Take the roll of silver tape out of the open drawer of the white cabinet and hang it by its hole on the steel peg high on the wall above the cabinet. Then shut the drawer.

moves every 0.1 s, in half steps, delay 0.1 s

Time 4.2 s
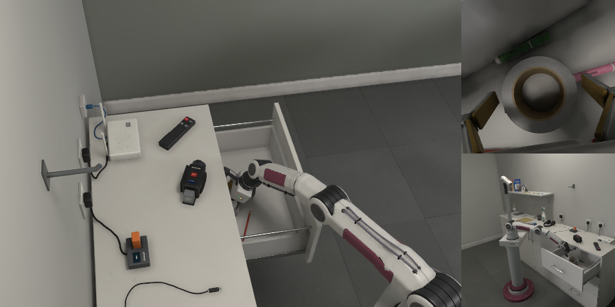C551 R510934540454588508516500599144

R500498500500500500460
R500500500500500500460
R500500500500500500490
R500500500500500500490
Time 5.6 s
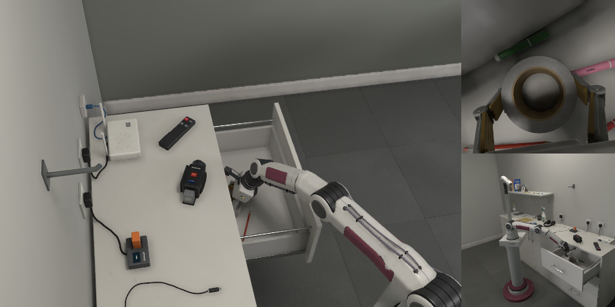C551 R513931540454588508517500599112

R581376509494508508500
R563362503491514513500
R541352497489518520500
R529346492487522522500
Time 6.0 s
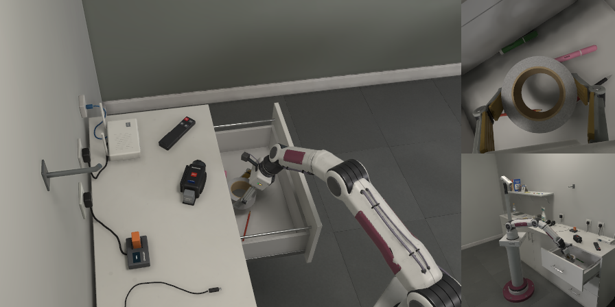C551 R526913542451587508520503598112

R519346486488522524500
R514344482489522526500
R503346474489522528500
R497348468490520530500
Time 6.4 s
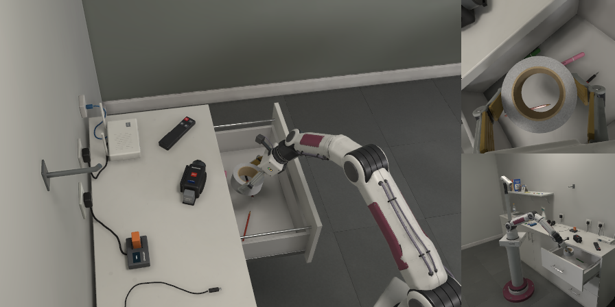C551 R530889540441580510531512594112

R488352458490518530500
R480356450492516529500
R469362440492514529500
R460368432492512529500
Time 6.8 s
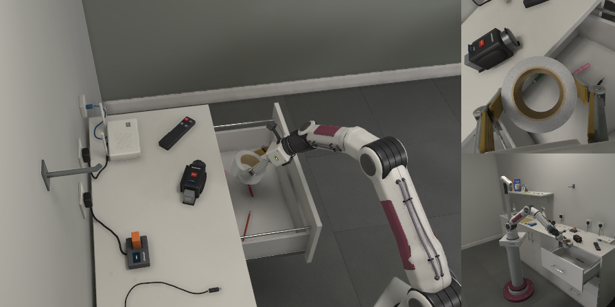C551 R529865534430570513539523589112

R452376424491508527500
R446382417493506527500
R438390411493502527500
R433394409493502527500
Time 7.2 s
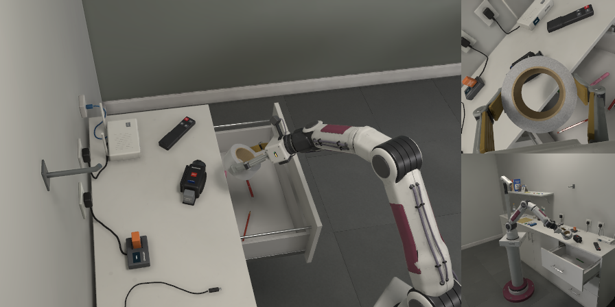C551 R522845523421559515540533586112

R431398407493500527500
R430398405493500527500
R430400405493498527500
R430400403493498527500
